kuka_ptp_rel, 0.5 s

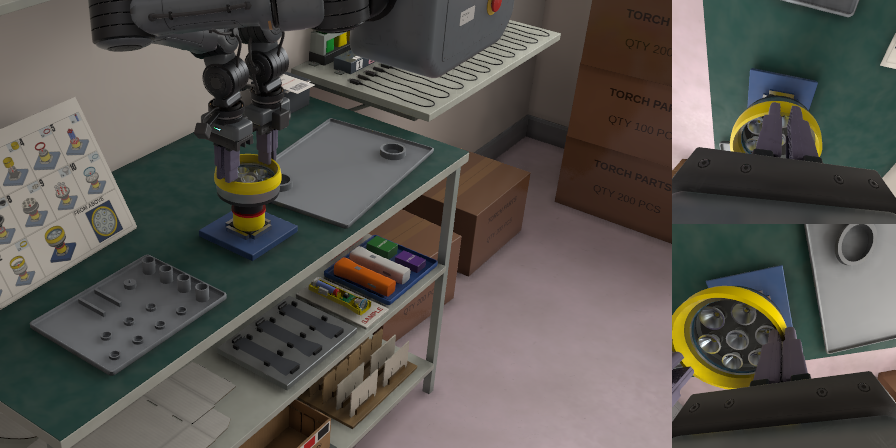R joints 77 2 -110 96 -71 -15 5, 335 37 165, 0 -1 -100, -2 -100 1, 6. L joints 81 37 -114 119 -67 -21 79, 335 165 179, 0 0 -100, 100 -1 0, 12. Torso joints 592. Base. Camera -791 1467 1125, 47 -71 -53, -82 -57 4

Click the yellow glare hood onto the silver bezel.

R: PTP_REL {A1 0.80, A2 -0.89, A3 -2.34, A4 -0.60, A5 2.37, A6 0.84, A7 0.24}
R: GRIP(0.0)
L: PTP_REL {A1 -1.25, A2 -0.31, A3 -0.51, A4 -1.19, A5 1.09, A6 -0.95, A7 -1.03}
SET_torso({t1 -1.0})
